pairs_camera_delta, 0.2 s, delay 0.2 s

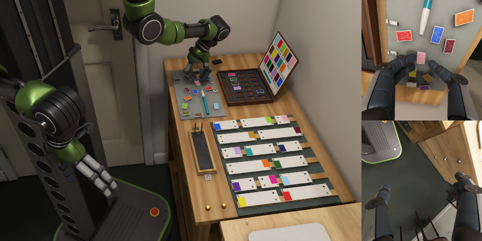R -223 151 775, 29 78 55, 83 8 -55, 126, tips 0 -75 146, 12 74 147, -12 74 147. L 70 -182 1365, -1 70 72, -97 18 -19, 25, tips 0 22 146, 12 -20 147, -12 -20 146. Base. Camera 1708, 2 -70 -71

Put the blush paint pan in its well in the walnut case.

R: position x=+0 y=+0 z=+0 index index_x=+0 index_y=+0 index_z=+0 middle middle_x=+0 middle_y=+0 middle_z=+0 | L: position x=+2 y=+3 z=+1 rotation rx=-0.2 ry=-0.3 rz=+0.4 grip=-1 thumb thumb_x=+0 thumb_y=+0 thumb_z=+0 index index_x=+0 index_y=+0 index_z=+0 middle middle_x=+0 middle_y=-1 middle_z=+0
